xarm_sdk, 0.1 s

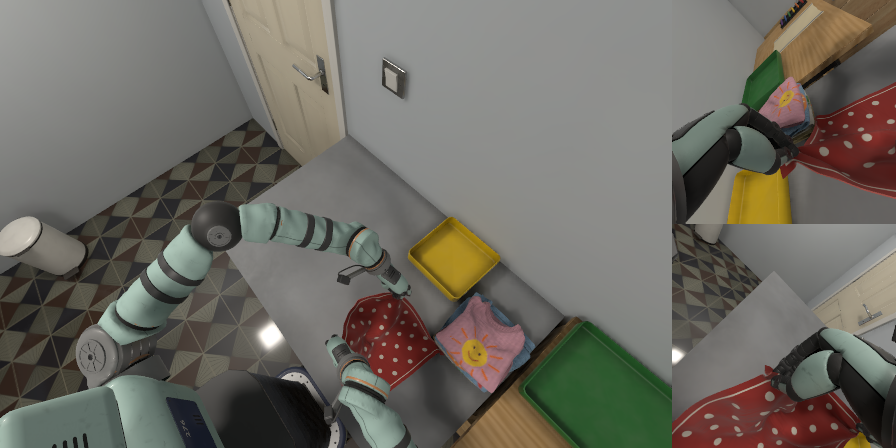R 385 -13 186, 1 1 -100, 16 99 2, 0, tips 12 37 103, 15 48 105, 4 46 104. L 582 11 181, 2 -5 -100, -34 94 -5, 0, tips 12 -43 101, 18 -40 103, 3 -44 104. Base. Camera 394 -127 983, 22 43 -88, 78 -61 -11
right.set_servo_cartesian([384.8, -13.4, 185.9, 179.1, 0.2, 171.1])
right.set_gripper_position(0)
right.move_thumb(11.7, 36.8, 102.5)
right.move_index(15.1, 47.5, 104.9)
right.move_middle(3.5, 45.8, 104.1)
left.set_servo_cartesian([582.2, 11.1, 181.1, -177.0, -0.1, -160.2])
left.set_gripper_position(0)
left.move_thumb(11.6, -42.5, 100.7)
left.move_index(17.9, -40.2, 103.0)
left.move_middle(3.0, -44.3, 104.5)
base.move(0.0, 0.0, 0.0)

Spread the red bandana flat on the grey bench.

right.set_servo_cartesian([390.6, 5.4, 200.2, 179.1, 0.1, 171.7])
right.move_thumb(15.7, 57.8, 91.2)
right.move_index(16.6, 31.2, 97.4)
right.move_middle(3.9, 39.2, 100.9)
left.set_servo_cartesian([594.7, 33.0, 194.6, -177.1, -0.2, -159.1])
left.move_thumb(15.5, -58.3, 91.7)
left.move_index(16.2, -28.3, 96.4)
left.move_middle(3.5, -36.4, 101.0)
